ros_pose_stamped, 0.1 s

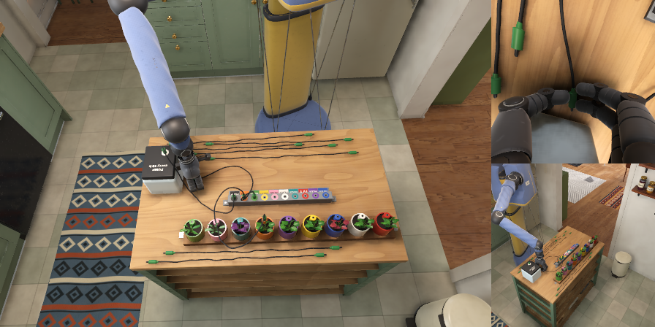R 573 -784 885, 0 0 -100, 100 -9 0, 8, tips 0 -17 159, 15 14 160, -15 15 160. Base. Camera 1235 -769 2071, -48 15 -87, 37 93 -4
pose: {position: {x: 0.5731, y: -0.7835, z: 0.8853}, orientation: {x: -0.740, y: -0.673, z: -0.001, w: 0.003}}
gripper: {position: 0.0084}
thumb: {thumb_x: 0.0000, thumb_y: -0.0168, thumb_z: 0.1587}
index: {index_x: 0.0152, index_y: 0.0136, index_z: 0.1601}
middle: {middle_x: -0.0152, middle_y: 0.0147, middle_z: 0.1605}
base: {forward: 0.0000, left: 0.0000, turn_left: 0.000}

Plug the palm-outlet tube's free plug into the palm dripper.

pose: {position: {x: 0.5730, y: -0.7837, z: 0.8850}, orientation: {x: -0.741, y: -0.672, z: 0.000, w: 0.003}}
gripper: {position: 0.0094}
thumb: {thumb_x: 0.0000, thumb_y: -0.0178, thumb_z: 0.1586}
index: {index_x: 0.0152, index_y: 0.0085, index_z: 0.1601}
middle: {middle_x: -0.0152, middle_y: 0.0166, middle_z: 0.1603}
